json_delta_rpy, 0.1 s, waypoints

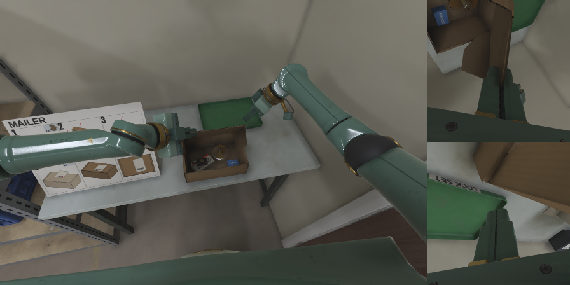R 579 -180 178, 13 49 -86, -78 58 21, 0. L 465 24 252, 52 -60 -60, 78 5 63, 2. Base. Camera 103 -7 693, 58 -6 -81, -10 -100 0

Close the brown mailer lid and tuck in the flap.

{"right": {"position": {"x": -0.7, "y": 0.1, "z": -0.1}, "rotation": {"roll": 0.2, "pitch": -0.1, "yaw": -0.1}, "grip": 0.04}, "left": {"position": {"x": -7.6, "y": -0.7, "z": -9.1}, "rotation": {"roll": 0.9, "pitch": -13.5, "yaw": -0.1}, "grip": 0.00}, "base": {"forward": -0.3, "left": 0.0, "turn_left": -0.1}}
